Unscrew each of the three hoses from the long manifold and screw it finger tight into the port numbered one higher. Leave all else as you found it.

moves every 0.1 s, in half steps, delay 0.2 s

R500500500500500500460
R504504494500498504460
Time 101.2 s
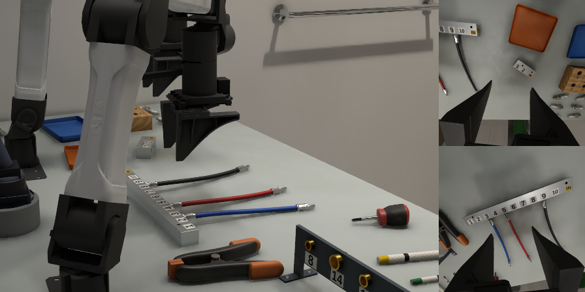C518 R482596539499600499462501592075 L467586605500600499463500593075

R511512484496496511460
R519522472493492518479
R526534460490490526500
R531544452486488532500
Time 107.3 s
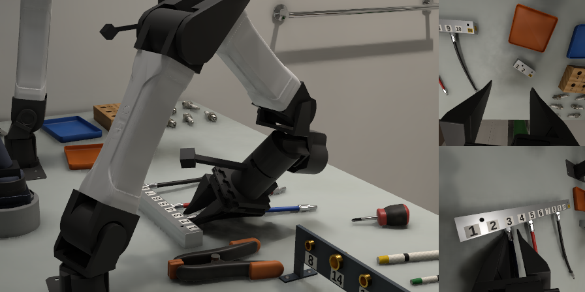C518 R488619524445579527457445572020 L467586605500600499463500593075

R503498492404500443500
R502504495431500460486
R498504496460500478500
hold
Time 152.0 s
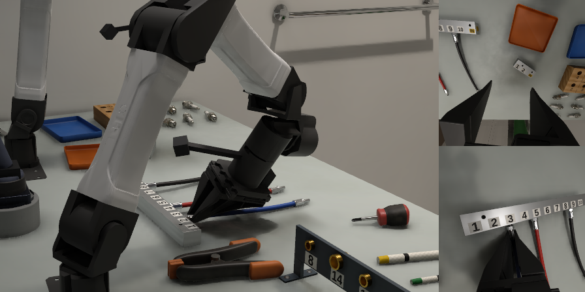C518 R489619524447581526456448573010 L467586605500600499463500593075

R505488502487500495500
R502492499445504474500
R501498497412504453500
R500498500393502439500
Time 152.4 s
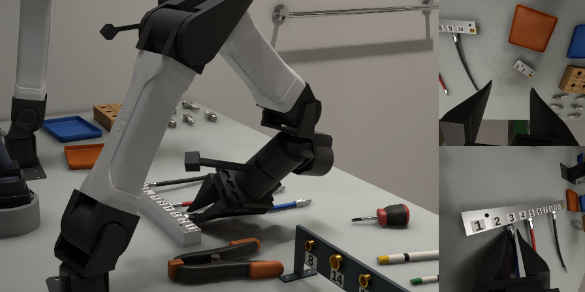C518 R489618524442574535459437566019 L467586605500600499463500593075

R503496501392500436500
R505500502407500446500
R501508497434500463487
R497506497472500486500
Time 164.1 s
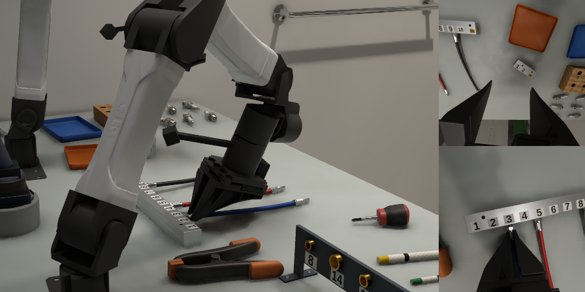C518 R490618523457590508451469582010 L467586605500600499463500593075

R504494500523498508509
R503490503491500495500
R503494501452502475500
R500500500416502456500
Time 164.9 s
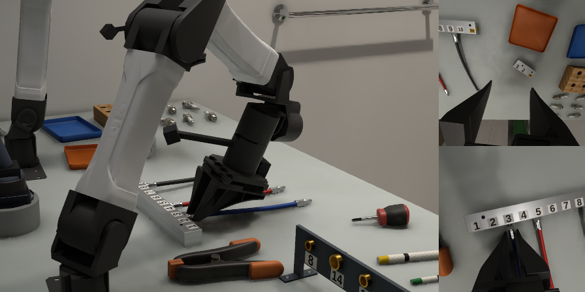C518 R490618524466594493449488585019 L467586605500600499463500593075

R497504499477498488500
R496500502507498506500
R494500507546500526500
R493500505585500546500
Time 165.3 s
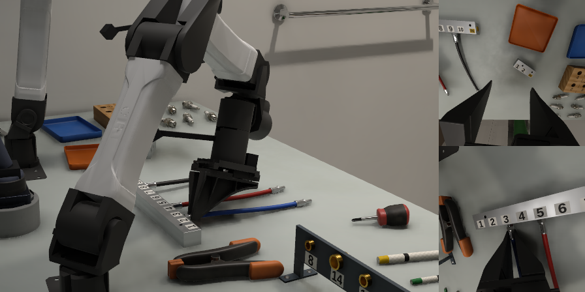C518 R490618523482592464450523584010 L467586605500600499463500593075

R493502505610500559500
R495502504614498562500
R496502502590498548500
R497500499558498527510
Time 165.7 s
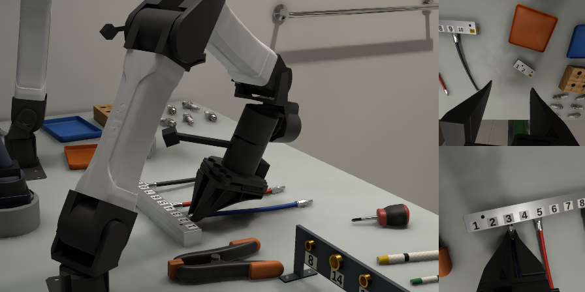C518 R490619524458590507451470582010 L467586605500600499463500593075

R504492498523498508509
R506486499493498494500
R504490498454502474500
R502498499417502455500
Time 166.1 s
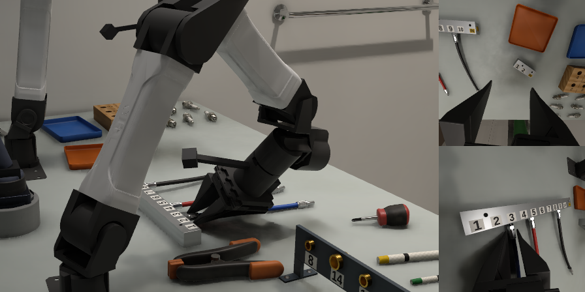C518 R490618524444576533458439567019 L467586605500600499463500593075

R498500501393500439500
R499498503390500436500
R503504501411502449500
R501508497441502469487
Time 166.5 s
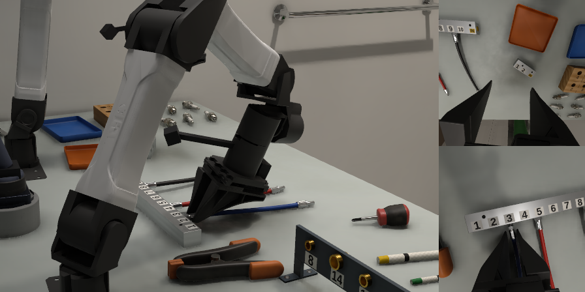C518 R490618524465594493449488585019 L467586605500600499463500593075

R499508498470500485500
R497506503
hold
hold
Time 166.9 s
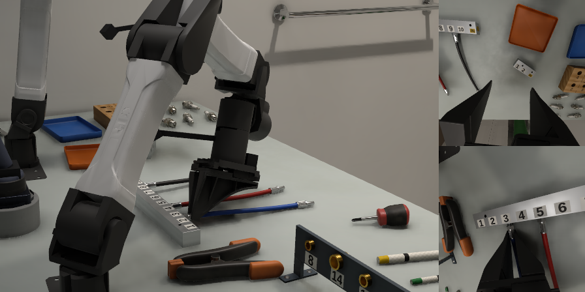C518 R490618523483591462450525583010 L467586605500600499463500593075

hold
R504504505503502501500
R508502508513502505500
R507502510539502520500
R509502511570502535500
R513500514591502546500
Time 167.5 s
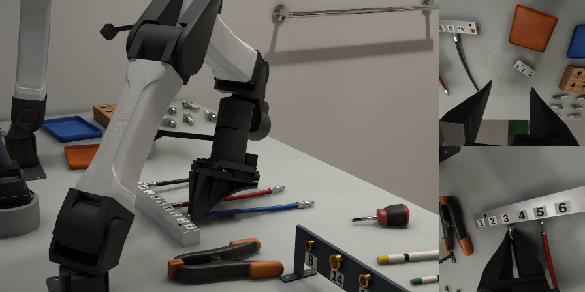C518 R490618523482591463449524583010 L467586605500600499463500593075

R515496515601502548500
R517496514603500547500
R515498509600498544500
R508498503575498533500
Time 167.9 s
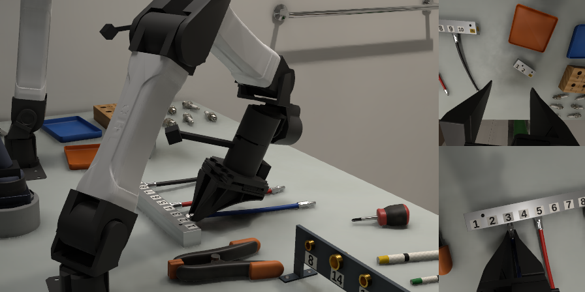C518 R491618524458591502451475583010 L467586605500600499463500593075

R503498501548500521500
R502504499
R497508497508500509500
hold
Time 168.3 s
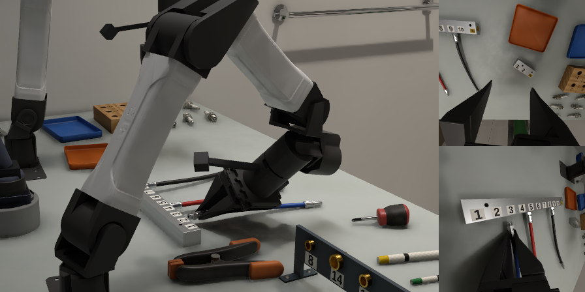C518 R493618526441570541459431560010 L467586605500600499463500593075

hold
hold
R497500503499502503500
R497500508
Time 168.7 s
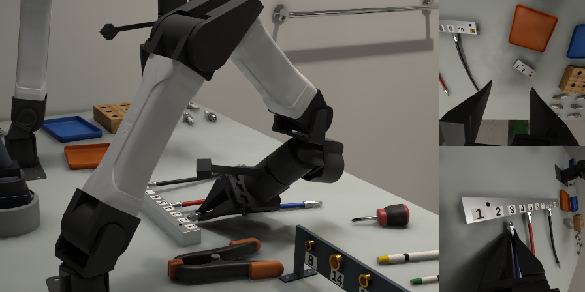C518 R493618525439567543461428557010 L467586605500600499463500593075

R496498515496502502500
R493498525496502500500
R490500533497502497500
R486500534496502495500
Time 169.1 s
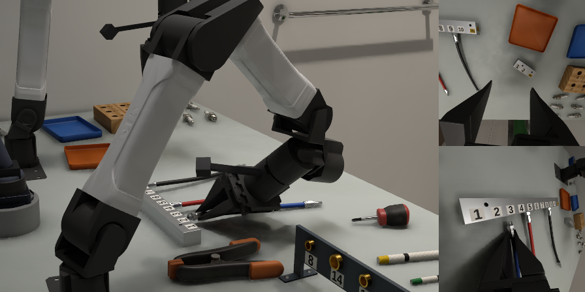C518 R492618526439567542462428558010 L467586605500600499463500593075

R487498530496502495500
R488496523496502495500
R491494515
R492494508
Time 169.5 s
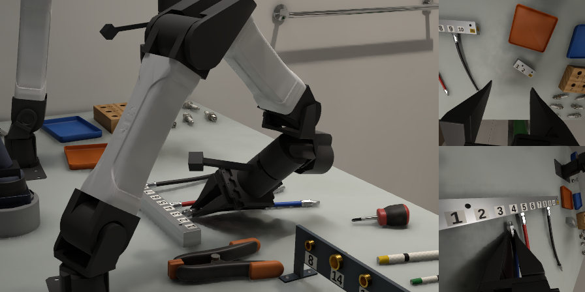C518 R490619531440569541462431561010 L467586605500600499463500593075

R494494502500500496500
hold
hold
hold
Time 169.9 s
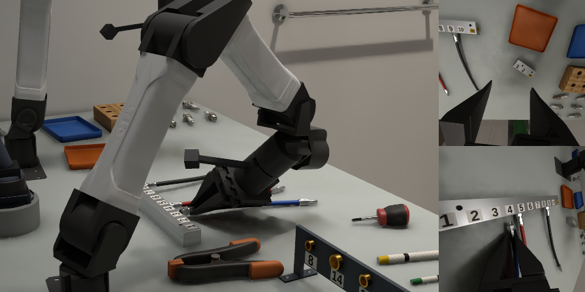C518 R489618532441570541461431562010 L467586605500600499463500593075

hold
R490496498499498498507
R482496495497498499500
R479496492498498501500
R482494493498498501500
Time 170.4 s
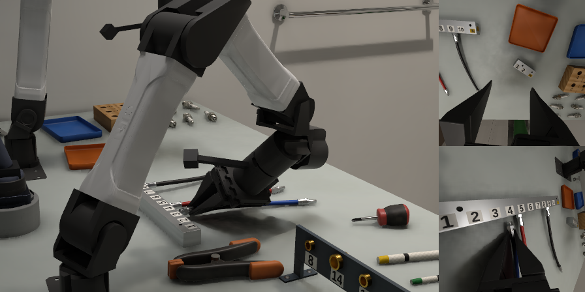C518 R488618532441570540461432562010 L467586605500600499463500593075

hold
R493496499499500498507
hold
R493496499500500500500
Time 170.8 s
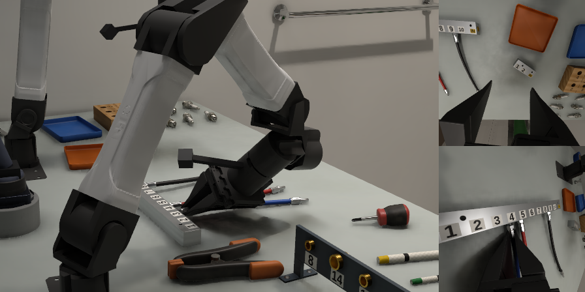C518 R486618531440570539461432562010 L467586605500600499463500593075

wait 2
R494492502492500497500
R493490503481500491500
R494494502460502478500
R494498501441504469500
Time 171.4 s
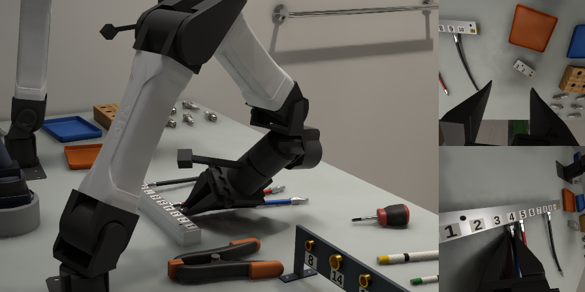C518 R486618531441571539460433562010 L467586605500600499463500593075

R491502499426504460500
R491504499418504457500
R494504501416504458500
R497502503421506462500
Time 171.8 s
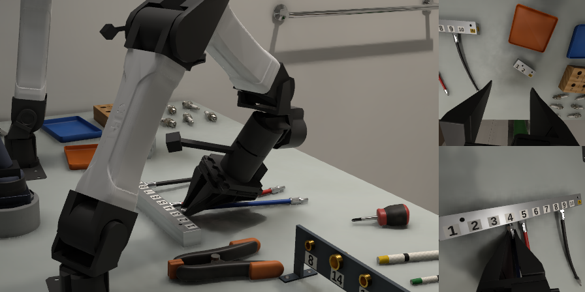C518 R486618530454587516452460578010 L467586605500600499463500593075

R499502507436506469500
R499504509456506478500
R500504511477506488500
hold
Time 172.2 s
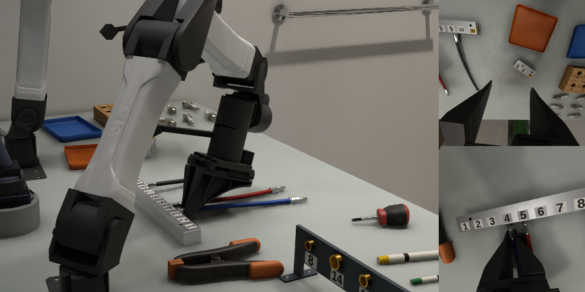C518 R487618530477594474448511585010 L467586605500600499463500593075

hold
hold
R498506512501504497490
R496508511
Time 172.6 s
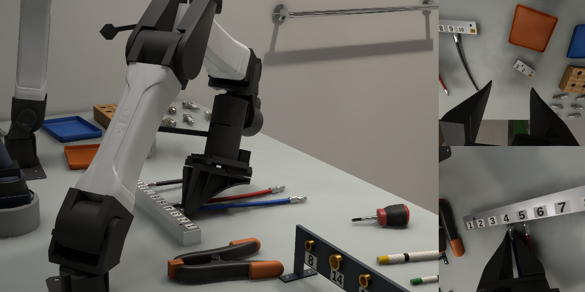C518 R487618529481591464449522583010 L467586605500600499463500593075

R491506510504506498510
R491500510512504503509
R492490508527500512500
R493486505559498531500
